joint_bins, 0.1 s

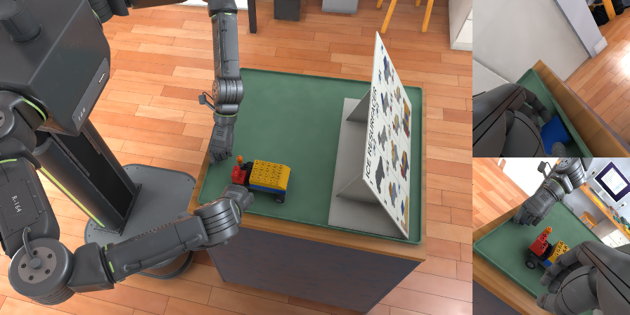R joints 84 52 -93 90 118 -60 -60, 518 -177 124, 0 1 -100, 3 100 1, 8, tips 12 29 104, 20 50 105, 5 49 105, -8 33 55, -18 33 50. L joints 89 32 -122 105 104 -25 -37, 413 26 8, 0 0 -100, 6 100 0, 17, tips 14 -17 91, 14 -57 92, 5 -37 58, -8 -34 51, -17 -33 47. Torso joints 684. Base. Camera 691 -512 958, -21 48 -85, 97 24 -10

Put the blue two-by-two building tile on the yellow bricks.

128 128 128 128 128 128 128 24 128 128 128 128 128 128 128 128 128 128 128 128 128 128 128 131 129 129 130 129 126 130 6 128 128 128 128 128 128 128 128 128 128 128 128 128 128 128 128 128 128 128
